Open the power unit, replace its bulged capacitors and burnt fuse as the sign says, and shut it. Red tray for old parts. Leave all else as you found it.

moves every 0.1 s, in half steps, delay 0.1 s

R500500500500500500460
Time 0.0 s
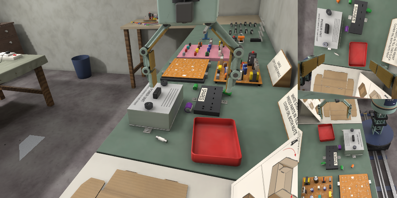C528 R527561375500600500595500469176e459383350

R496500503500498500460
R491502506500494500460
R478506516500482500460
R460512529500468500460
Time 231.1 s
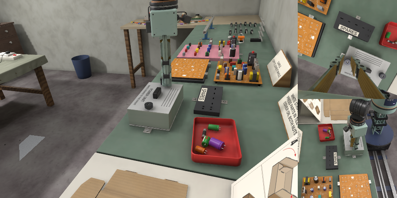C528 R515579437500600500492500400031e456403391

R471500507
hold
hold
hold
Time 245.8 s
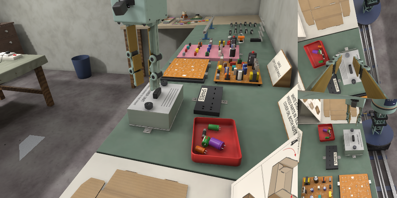C528 R499559396500600500424500565057e445377364

R502458500
R502482500
hold
hold
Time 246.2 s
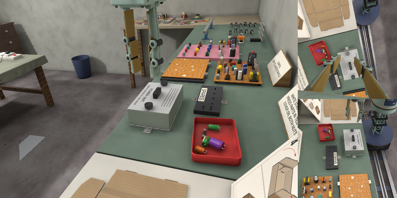C528 R500552396501600500424500565060e439372361

hold
hold
hold
hold
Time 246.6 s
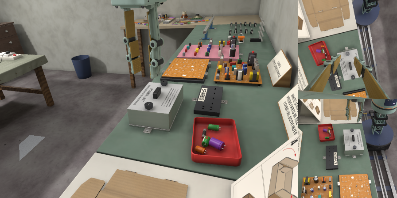C528 R500552396500600500424500565060e439372361

hold
hold
hold
hold
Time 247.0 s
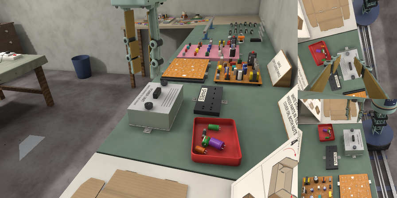C528 R500552396500600500424500565060e439372361

done
